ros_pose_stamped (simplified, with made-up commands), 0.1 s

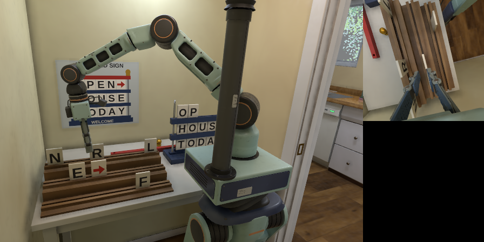R 338 468 187, 0 -12 -99, -100 -1 0, 24. Base. Camera -571 482 572, 87 -39 -30, -39 -92 6
pose: {position: {x: 0.3382, y: 0.4682, z: 0.1871}, orientation: {x: 0.711, y: -0.701, z: 0.041, w: 0.043}}
gripper: {position: 0.0242}
base: {forward: 0.0000, left: 0.0000, turn_left: 0.000}

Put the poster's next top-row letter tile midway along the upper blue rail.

pose: {position: {x: 0.3298, y: 0.5013, z: 0.1682}, orientation: {x: 0.711, y: -0.701, z: 0.039, w: 0.038}}
base: {forward: -0.0001, left: 0.0002, turn_left: 0.000}
